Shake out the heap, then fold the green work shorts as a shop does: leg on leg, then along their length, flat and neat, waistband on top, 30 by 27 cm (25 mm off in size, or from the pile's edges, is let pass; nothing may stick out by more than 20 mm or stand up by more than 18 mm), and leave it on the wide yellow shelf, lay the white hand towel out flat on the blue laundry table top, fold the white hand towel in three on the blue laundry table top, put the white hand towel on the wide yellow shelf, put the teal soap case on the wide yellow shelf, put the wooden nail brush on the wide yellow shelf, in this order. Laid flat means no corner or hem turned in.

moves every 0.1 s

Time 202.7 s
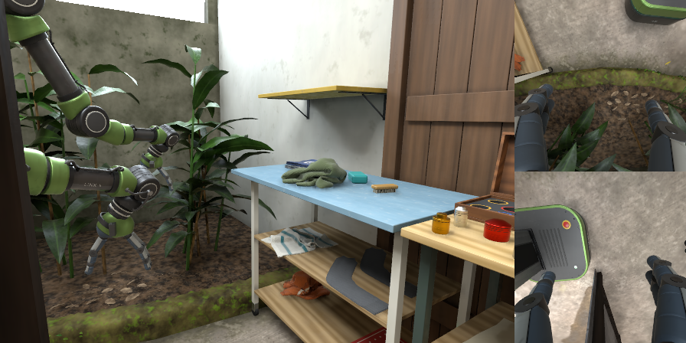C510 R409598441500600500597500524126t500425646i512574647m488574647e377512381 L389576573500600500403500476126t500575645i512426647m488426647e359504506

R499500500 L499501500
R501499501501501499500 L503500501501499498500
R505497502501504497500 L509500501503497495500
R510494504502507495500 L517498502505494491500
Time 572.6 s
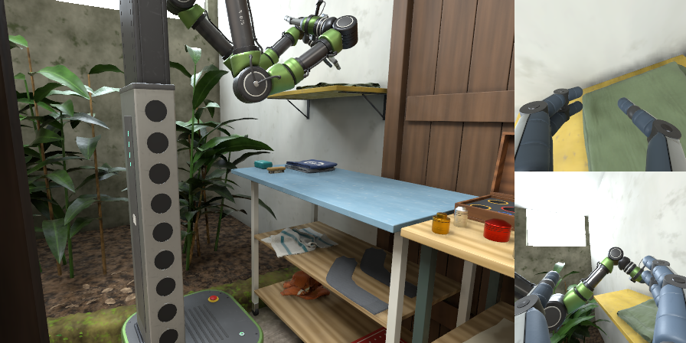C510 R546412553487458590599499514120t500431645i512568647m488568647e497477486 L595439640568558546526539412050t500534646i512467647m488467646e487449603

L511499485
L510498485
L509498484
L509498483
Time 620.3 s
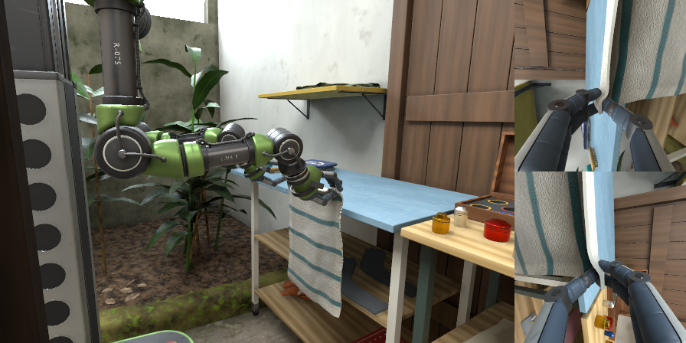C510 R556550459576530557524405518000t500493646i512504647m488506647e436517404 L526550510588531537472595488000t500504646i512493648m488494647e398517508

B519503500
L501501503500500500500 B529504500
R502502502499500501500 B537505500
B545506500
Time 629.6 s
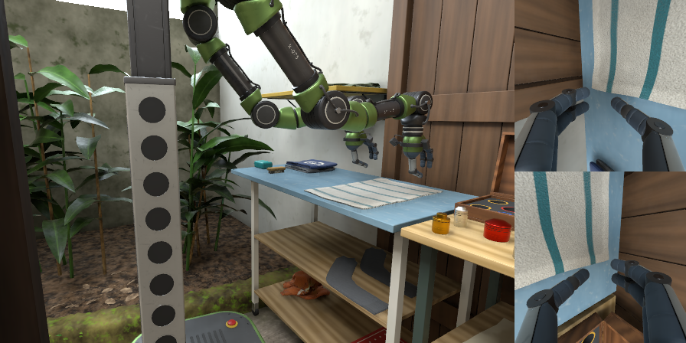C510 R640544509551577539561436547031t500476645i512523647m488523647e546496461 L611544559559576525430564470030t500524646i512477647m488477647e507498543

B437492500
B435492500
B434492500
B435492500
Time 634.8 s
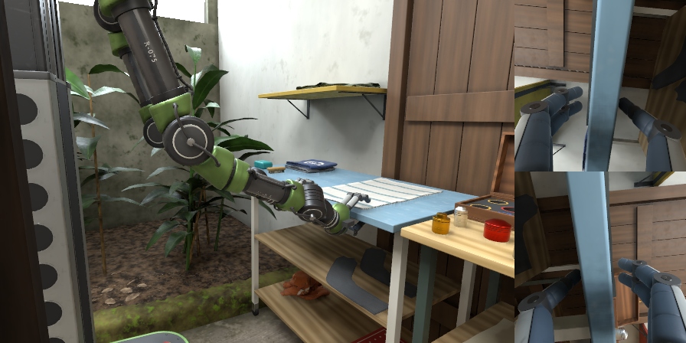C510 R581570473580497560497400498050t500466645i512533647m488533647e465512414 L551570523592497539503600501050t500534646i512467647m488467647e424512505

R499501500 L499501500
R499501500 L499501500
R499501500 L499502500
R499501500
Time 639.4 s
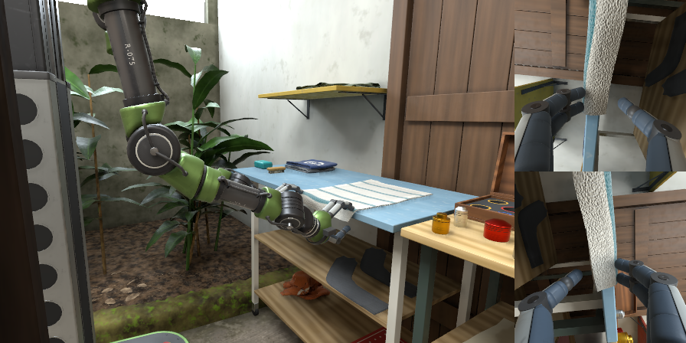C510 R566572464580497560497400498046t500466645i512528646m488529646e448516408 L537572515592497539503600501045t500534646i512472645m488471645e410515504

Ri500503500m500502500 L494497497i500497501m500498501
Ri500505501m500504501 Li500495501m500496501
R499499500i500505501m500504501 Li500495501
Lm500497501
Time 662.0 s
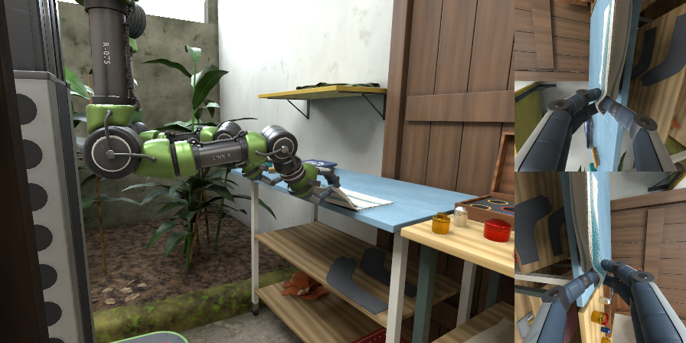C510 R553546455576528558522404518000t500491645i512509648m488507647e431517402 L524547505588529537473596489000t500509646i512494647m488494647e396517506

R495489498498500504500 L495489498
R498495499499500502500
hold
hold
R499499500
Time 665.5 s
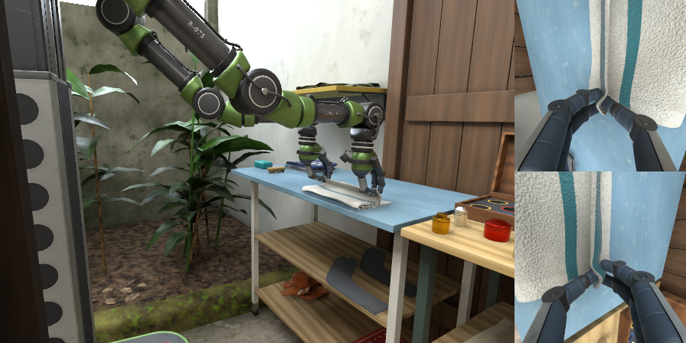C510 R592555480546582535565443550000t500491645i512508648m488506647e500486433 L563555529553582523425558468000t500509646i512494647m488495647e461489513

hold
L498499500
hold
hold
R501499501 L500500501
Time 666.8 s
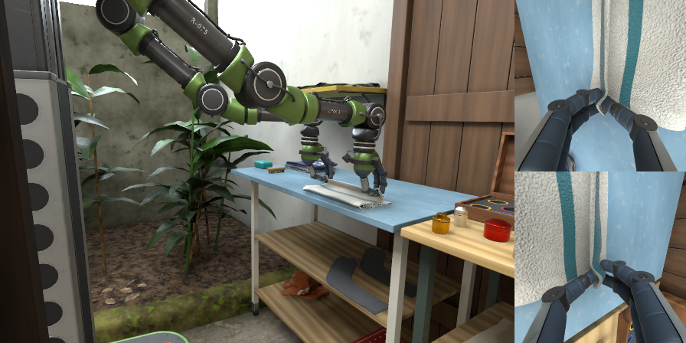C510 R594556481546582534566443549000t500491645i512508648m488506647e502482435 L566556530553582522425557468000t500509646i512494647m488495647e464486514

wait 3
Rt500524486i500479489 Li500521489m500521489
Rt500516491i500487492m500488493 Lt500482490i500512493m500512493
Rt500498498i500503497m500505498 Lt500501497i500495498m500495498
Rt500485500i500514499m500516500 Lt500514499i500484499m500483499
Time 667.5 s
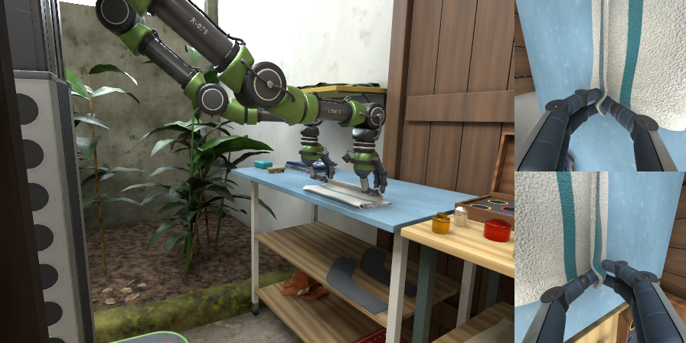C510 R594556481546582534566443549003t500490644i512511647m488509646e502482435 L565556530553582522425557468001t500510645i512491646m488493646e464486514

Rt500482501i500515499m500518500 Lt500517500i500482500m500481500
Rt500482502i500514501m500517501 Lt500518500i500482500m500481500
Rt500493500i500507500m500507500 Lt500508500i500492500m500491500
Rt500499500i500502500 Lt500502500i500498500m500498500
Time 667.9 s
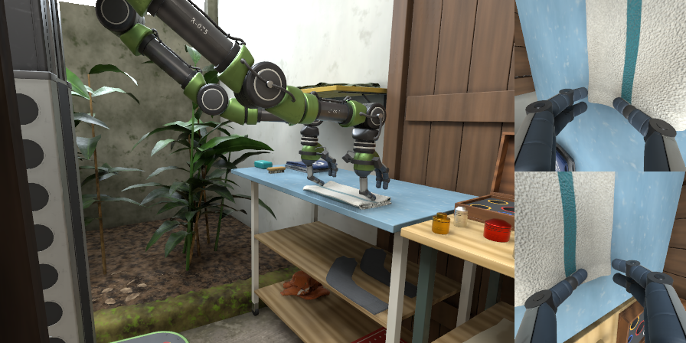C510 R594556481546582534566443549034t500474645i512525646m488525646e502482435 L565556530553582522425557468035t500527645i512475646m488475646e464486514

Ri500499500m500499500
Lt500498501
Lt500499500i500501500
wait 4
R498498500
hold
hold
hold
R501497502 L502497502501500499500
R504495504501499499500 L505495503501500498500
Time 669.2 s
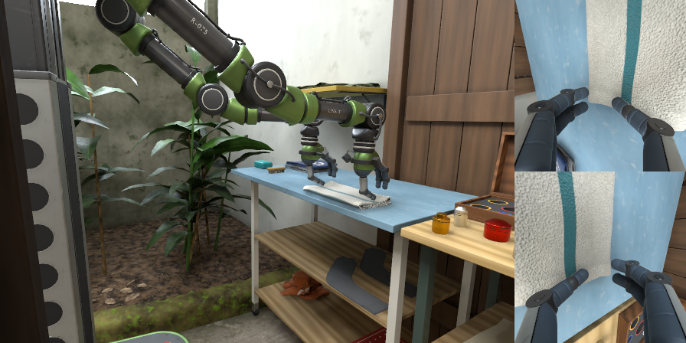C510 R594556481546582534566443549033t500474645i512524647m488524646e503482435 L566556530553582522425557468032t500525645i512475646m488476646e464486514

R506489505503499497500 L507489505502500496500
R506484504504499494500 L507483505503500494500
R504479502506500493500 L505479503504500492500
R501477501506500492500 L501477501504500491500
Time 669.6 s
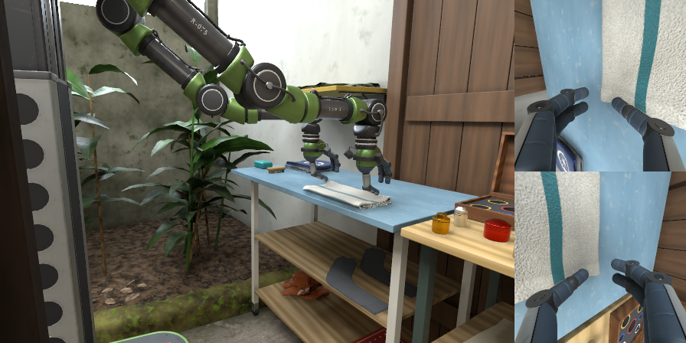C510 R597552483549579537563438548033t500474645i512524647m488524646e501483434 L569552532557579524428562469032t500525645i512476646m488476646e463487514

R499479500505500493500 L499480500503500492500
R498483500504500495500 L498484500502500494500
L499490500
L499496500501500498500
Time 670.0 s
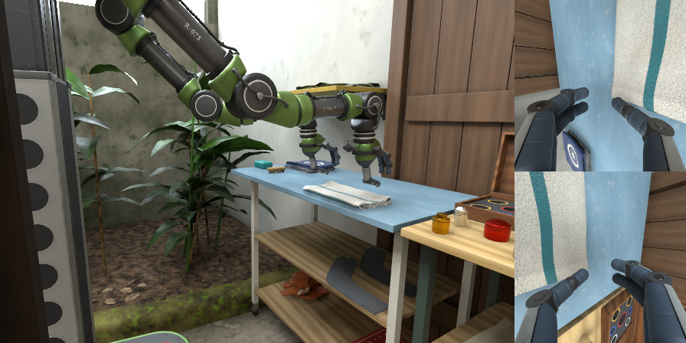C510 R597545483555572542558431544033t500474645i512524647m488524646e497489432 L569545532564572527434569472032t500525645i512476646m488476646e459491513

hold
R499499499
R498498499500500499500 L498498500500500500500
hold
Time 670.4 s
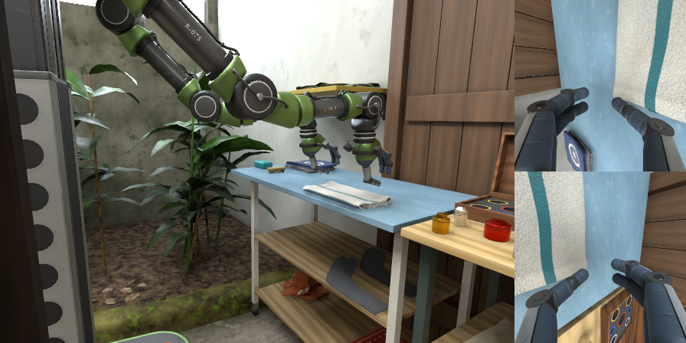C510 R597545483555572542558431543033t500474645i512524647m488524646e497489431 L569545532564572527434570472032t500525645i512476646m488476646e458492513

hold
hold
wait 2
R500499500 L499499500
hold
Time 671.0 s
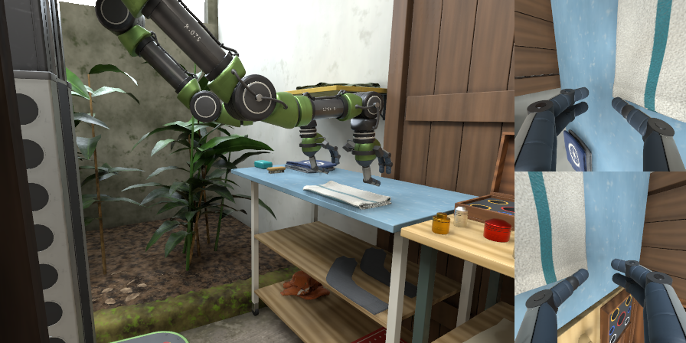C510 R597545483555572542557430543033t500474645i512524647m488524646e497489431 L569545532564572527434570472032t500525645i512476646m488476646e458492513

R500499500
hold
hold
hold
R492499496503499499500t500491500i500509500m500509500 L493499494501499498500t500509500i500491500m500491500
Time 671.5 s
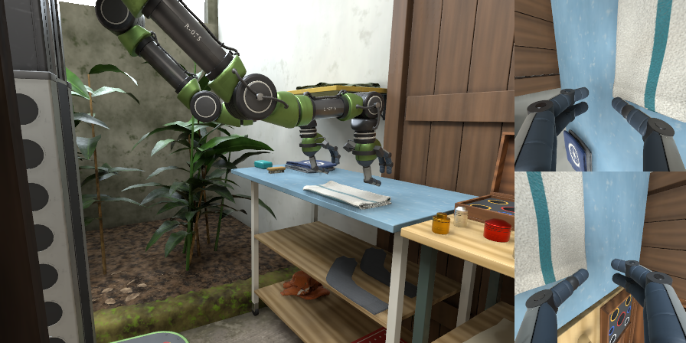C510 R597545483555572542557430543033t500474645i512524647m488524646e497489431 L569545532564572527434570472033t500525645i512475646m488476646e458492513

R483499491506498498500t500483500i500518500m500517500 L486499487502499495500t500518500i500483500m500483500
R471499483510497496500t500483500i500518500m500518500 L475499478503498491500t500518500i500483500m500482500
R463497479513496494500t500488500m500512500 L468498471504497488500t500512500i500488500
R458498475515495492500 L463499467505496486500m500494500
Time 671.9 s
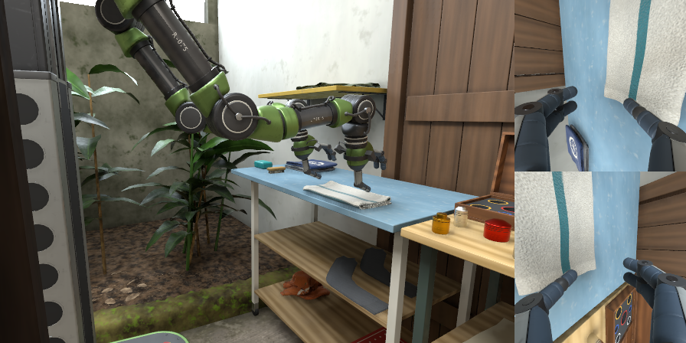C510 R588544478557563553552423536067t500457645i512541647m488542647e487499424 L561544524570563532443577473067t500543645i512459647m488458646e447501509

R457499475516494491500 L463499466506496485500
R458501476517494491500 L464501467507496484500
R460503478516495489500 L466503468507497483500
R461508479515497487500 L466508468508498483500
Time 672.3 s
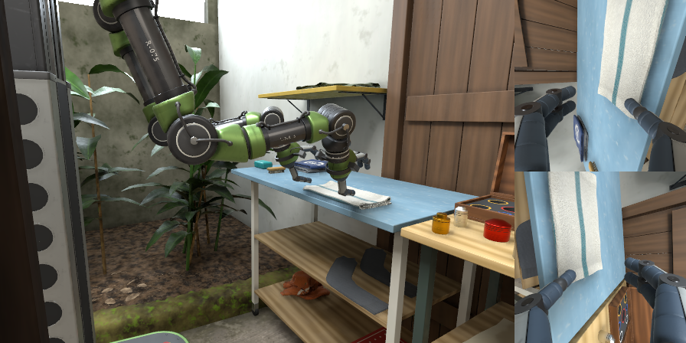C510 R573545469560544567540411523069t500456645i512543647m488542647e467511413 L549545512580546540460589478069t500544645i512458646m488457646e428511503

R461514479512499485500 L467514469509499483500
R463521480511499483500 L468522470510500482500
R466526483510500482500 L472528474510500482500
R474530487510500482500 L479531479510500482500
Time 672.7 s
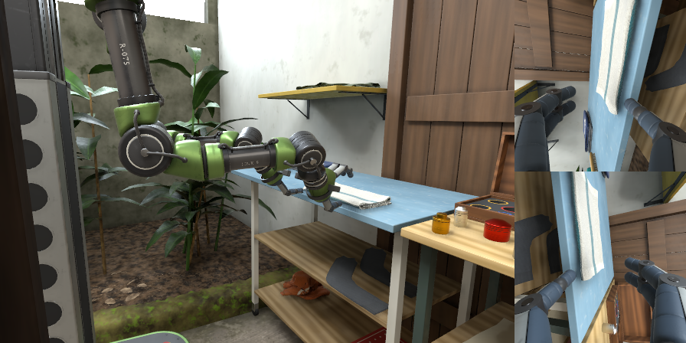C510 R561552463566522572521403511069t500456645i512543647m488542647e446516406 L538552502586523545480597489069t500544645i512457646m488457646e412515502

R483532492510500483500 L487533485510500483500
R496537499510500484500 L499537492509500484500
R508539505509501485500 L510539499508501485500
R521531512506501489500 L523530509506501489500
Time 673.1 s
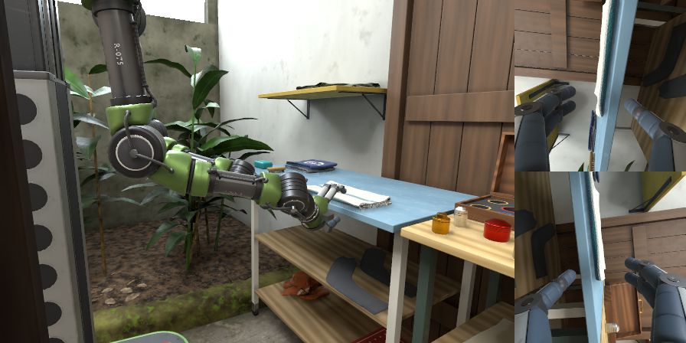C510 R560564463568500573502400499069t500456645i512543647m488542647e442516405 L539564500589500546500600500069t500544645i512457646m488457646e412515500

R531518518503501493500 L532518516
R538507522 L538507522501500498500
R538502524 L539502524
R533499521 L533500521500500500500
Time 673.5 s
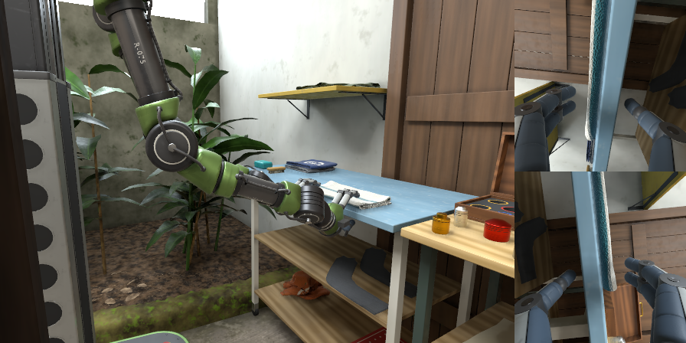C510 R574567470568496573497400497069t500456645i512543647m488542647e458514409 L552567507589496546503600502069t500544645i512457646m488457646e426511498

R526498516 L525499516
R515499509 L514499510
hold
R500499501
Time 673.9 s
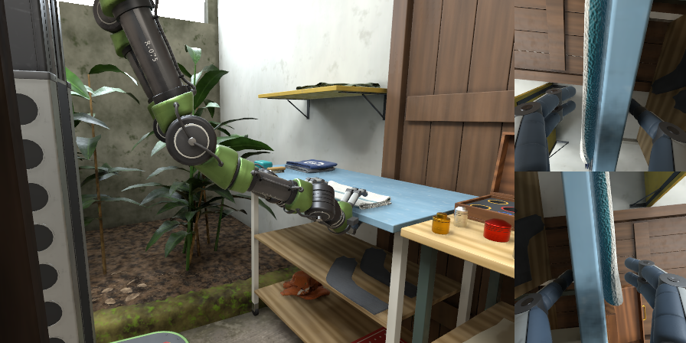C510 R579567474568497573498400497069t500456645i512543647m488542647e466511412 L558567511589496546503600502069t500544645i512457646m488457646e434508499

hold
L499499500
hold
R499503500 L499503500
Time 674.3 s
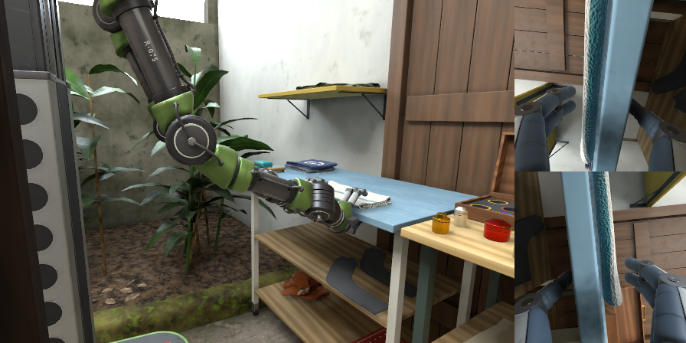C510 R579567474568497573498400497069t500456645i512543647m488542647e467511412 L558567511589497546503600502069t500544645i512457646m488457646e434508499

R499507500 L499507500
R499510500 L499510500
R499511500 L499511500
R499511500 L499511500
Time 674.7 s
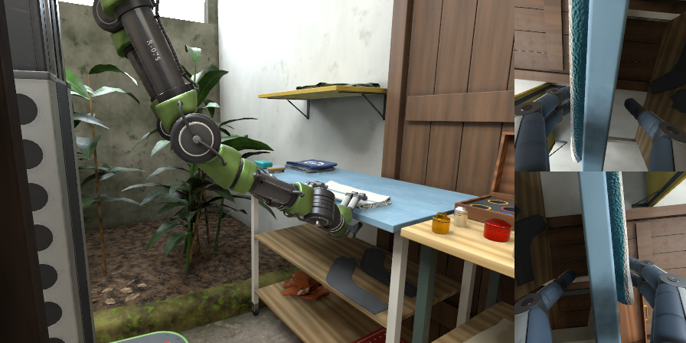C510 R579571474568497573498400497069t500456645i512543647m488542647e469510413 L558571510589496546503600502069t500544645i512457646m488457646e437506498

R499510500 L499510500
R499506500 L499506500
hold
hold
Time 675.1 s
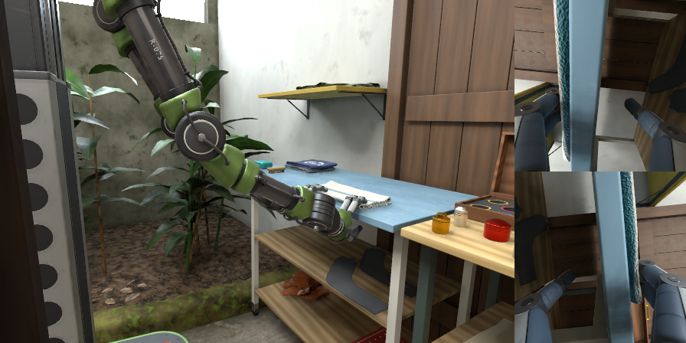C510 R579573474568497573498400497071t500456645i512544647m488544647e471509413 L558573510589496546503600502070t500544645i512457647m488456646e441504497

hold
L499500501
R499500500
R499501500i500499500 L499501500
L499501500m500502500
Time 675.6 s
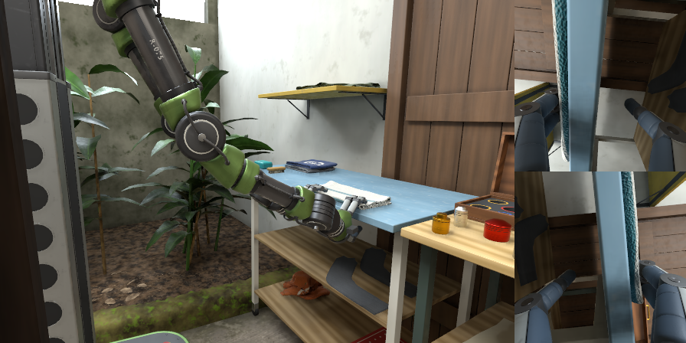C510 R579574474568497573498400497071t500456645i512544647m488544647e471509414 L558574510589497546503600502071t500544645i512456646m488456646e441504497

R499501501i500498500m500498500 L499501500
R499501501 L499501501i500502500
R499502500 L498502501
R499502500i500497500m500497500 Li500503500m500503501
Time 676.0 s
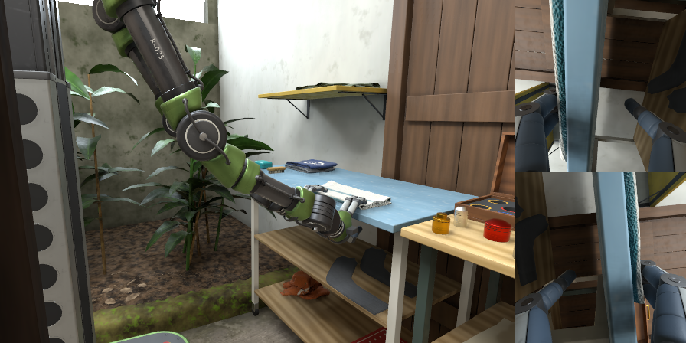C510 R579574474568496573498400497071t500456645i512544647m488544647e472509414 L558574510589496546503600502071t500544645i512455646m488456646e442503497

R499503500 L499502500
R499499500i500496500m500496500 L499499500i500504500
Rm500495500 Lm500505500
Ri500495500 Li500505500
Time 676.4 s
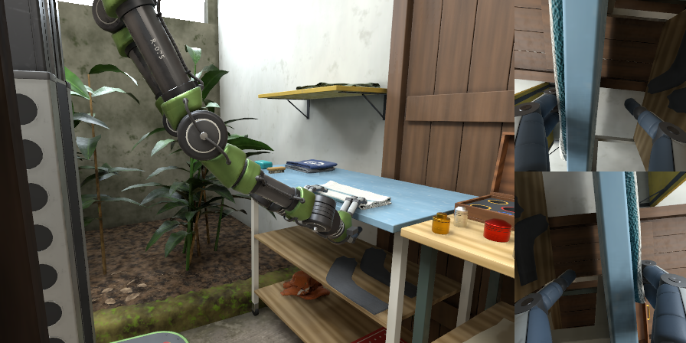C510 R579574474568496573498400497072t500456645i512545647m488545647e472509414 L558574510589496546503600502072t500544645i512455647m488455647e443503497

Rm500495500 Lm500505500
Ri500495500m500495500 Li500505500
Rm500495500
Ri500495500 Li500505500m500505499
R497501500m500495500 L497501500
R495502498 L494502499i500505500
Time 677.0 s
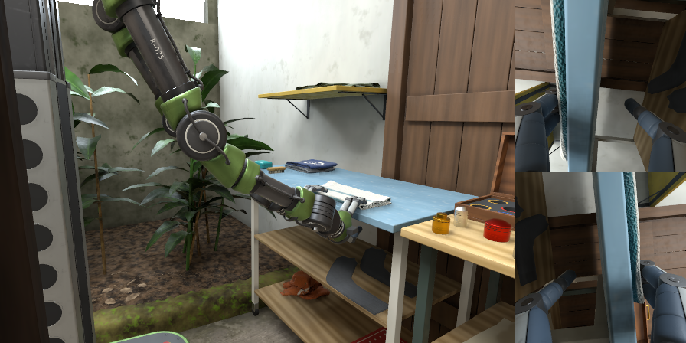C510 R579574474568496573498400497070t500456645i512543647m488544647e472509414 L558574510589496546503600502070t500544645i512457647m488457647e442503497

R493503497 L491502497
R490502495 L489502496
R489501495500499500500m500494499 L488501495
R488501494i500494499 L488501495i500506500
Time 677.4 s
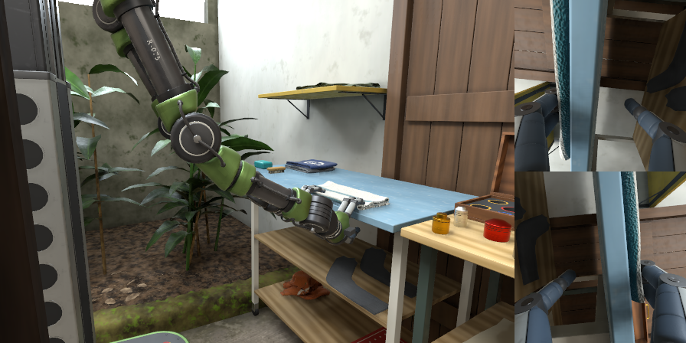C510 R577574472568496573498400497071t500456645i512544647m488544647e469510413 L555574509589497546503600502071t500544645i512456647m488456646e439505497

R489501495 L489501495m500506500
R489502495 L489501495
R491502496m500494500 L491501497
Li500507499
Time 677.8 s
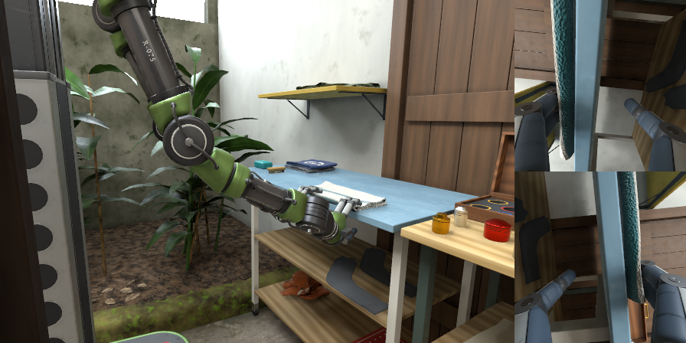C510 R574574471568496574497400497071t500456645i512544646m488544646e466512411 L553574508589497546503600502070t500544645i512456647m488456647e435507497

hold
Rm500493500 Lm500506500
Ri500494500
hold
R495501498i500493500 L495502499
R492502497 L492502497
R490502495m500493499 L490502496m500506499
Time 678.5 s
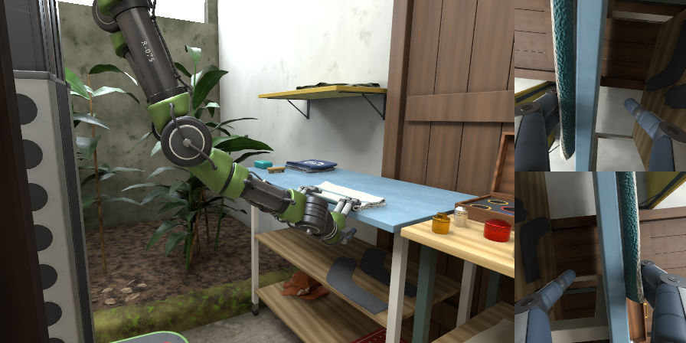C510 R574574470568496574497400497070t500456645i512543647m488543647e465512411 L552574507589496546503600502070t500544645i512457647m488457647e434508497

R489502494 L489502495
R489502494 L489502495
R489502494m500493499 L488502495
R489503495 L489502495
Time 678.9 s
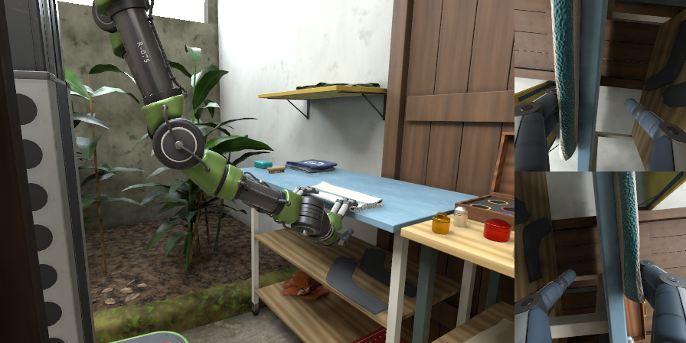C510 R571574469568496574498400497070t500456645i512543647m488543646e461513410 L549574506589497546503600502070t500544645i512457647m488457646e430509497

R489502495500501500500i500493499 L489502495
R490502496m500492500 L491502497
R493502497 Li500507499
hold
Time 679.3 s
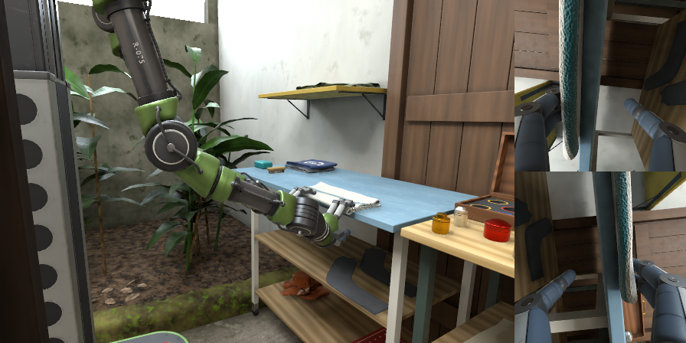C510 R568574467568496573497400497070t500456645i512543647m488543647e458514409 L547574504589496546503600502070t500544645i512457647m488457646e428510497

Lm500507499
Lm500507500
Rt500502500i500495500m500494500 Lt500498500i500506500m500505500
R498500499499500501500t500505500i500498500m500498500 L497500500t500495500i500502500m500502500
R498497499i500499500m500499500 L498497500i500501500m500501500
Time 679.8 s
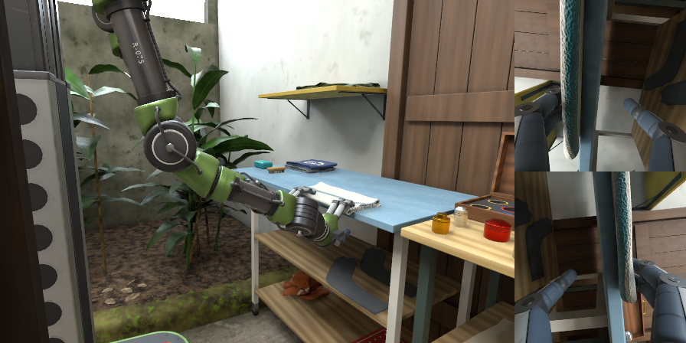C510 R568574467568497573498400498068t500459645i512544647m488544647e457514409 L547574504589496546503600502068t500541645i512456646m488456647e427510497

R498493499t500505500i500499500m500500499 L497493499t500495500i500501500m500501500
R497491499t500505500i500499500 L496491498t500495500i500501500m500501500
R495490498t500505500 L494490497t500495500
R492490496t500505500 L493490496t500495500
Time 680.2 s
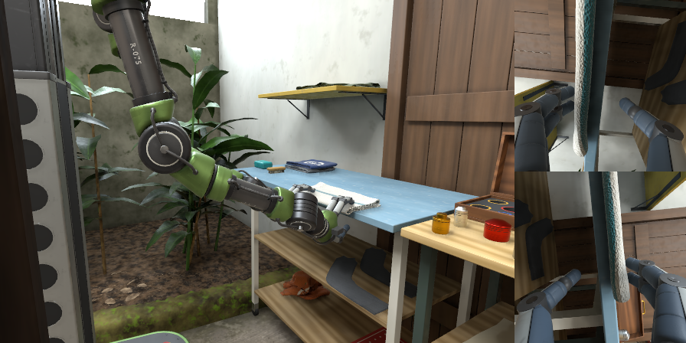C510 R567572467568498573498400498062t500464645i512543647m488544646e455515408 L546572504589497546503600502062t500536645i512457646m488457646e424512498

R491491496t500505500m500500501 L491491496t500495500
R491493496t500505500 L491493496t500495500
R493493497t500505500 L492494496t500495500
R493495497t500505500 L494495497t500495500
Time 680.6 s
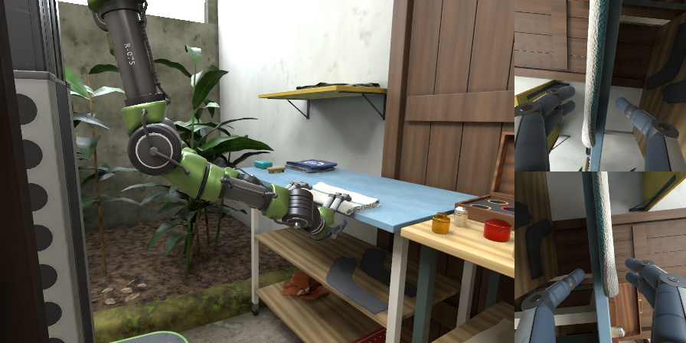C510 R564569465568498573498400498057t500470645i512543647m488544647e450516407 L543569502589497546503600502056t500530646i512457646m488457646e420513499

R495495497t500505500 L495495498t500495500
R496495498t500505500 L497494499t500495500
R498495499t500505500 L497495499t500495500
R498496500t500505500 L498496500t500495500
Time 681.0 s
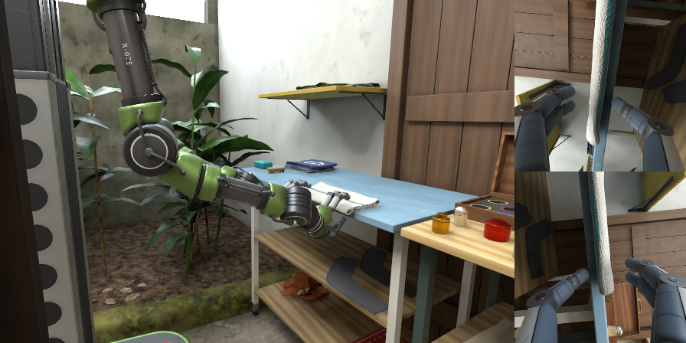C510 R563568464568498573498400498051t500475645i512543647m488544647e448516407 L542568502589497546503600502050t500524645i512457646m488457646e418513499

R499496500t500505500 L499497500t500495500
R499496500t500505500 L499497500t500495500
Rt500505500 L499496500t500495500
R499497500t500505500 Lt500495500
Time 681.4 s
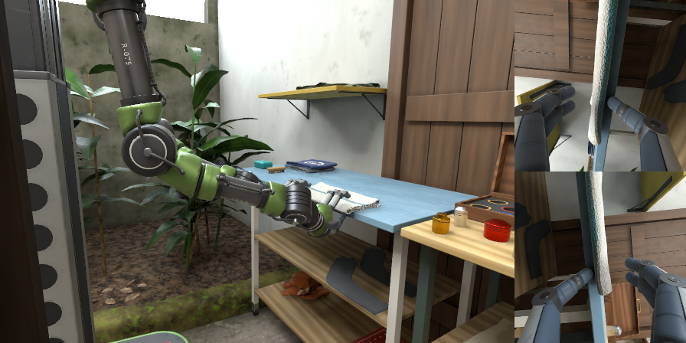C510 R564567464568497573498400498046t500481645i512543647m488544647e448516406 L542567501589497546503600502045t500519645i512457646m488457646e417514499

R499497501t500505500 L499497500t500495500
R499497501t500505500 L499497501t500495500
Rt500505500 Lt500495500
R499498500t500505500 Lt500495500
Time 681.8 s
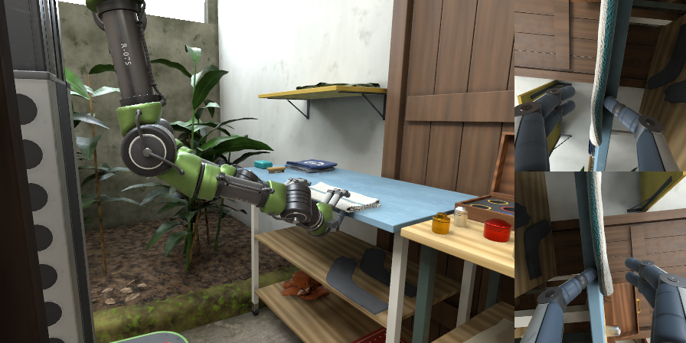C510 R563566465568498573498400498039t500487645i512543647m488544647e447516406 L542566502589497546503600502039t500513646i512457646m488457646e417514499

Rt500505500 Lt500495500
Rt500505500 Lt500495500
Rt500505500 Lt500495500
Rt500505500 Lt500495500
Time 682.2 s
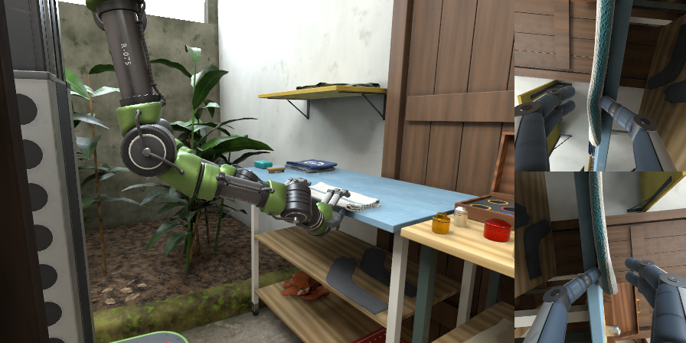C510 R563566465568498573498400498034t500493646i512543647m488544647e447516406 L542566502589497546503600502033t500507646i512457646m488457646e417514499

Rt500505500 Lt500495500
Rt500505500 Lt500495500
Rt500504498i500496500m500496500 Lt500496498i500505500m500505500
Rt500501500i500499500m500500499 Lt500499500i500501500m500501500
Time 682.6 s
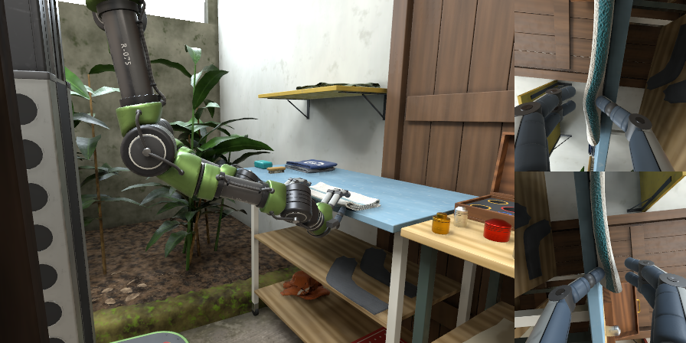C510 R563566465568497573498400498028t500498645i512542647m488543647e447516406 L542566502589497546503600502028t500502645i512457646m488457646e417514499

Rt500501500i500495500m500495500 Lt500499500i500505500m500505500
Ri500495500m500495500 Li500505500m500505500
hold
Rt500501500i500495500m500495500 Li500505500m500505500
Ri500495500m500495500 Li500505500m500505500
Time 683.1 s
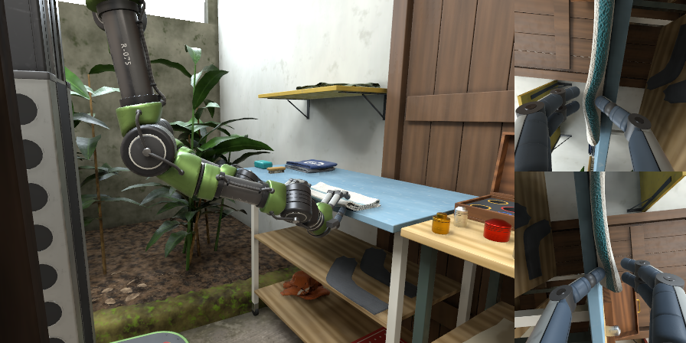C510 R563566465568497573498400498021t500498645i512537647m488538647e447516406 L542566502589497546503600502021t500502645i512464646m488464647e417514499

Ri500495500m500495500 Li500505500m500505500
Ri500495500m500495500 Li500505500m500505500
Ri500495500m500495500 Li500505500m500505500
Ri500495500m500495500 Li500505500m500505500
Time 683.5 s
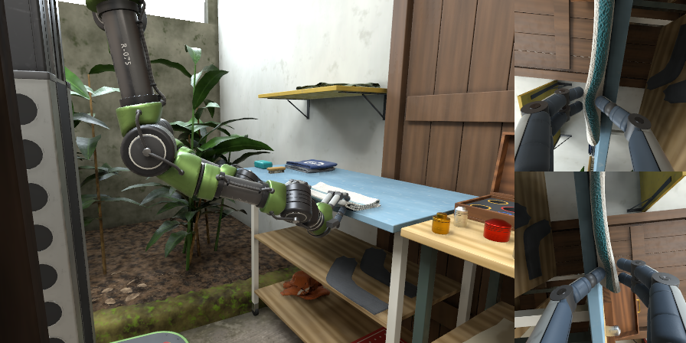C510 R563566465568497573498400498016t500499645i512531647m488532647e447516406 L542566502589497546503600502015t500502645i512469647m488469647e417514499

Ri500495500m500494500 Li500505500m500505500
Ri500495500m500494500 Li500505500m500505500
Ri500495500m500494500 Li500505500m500505500
Ri500495500m500494500 Li500505500m500505500
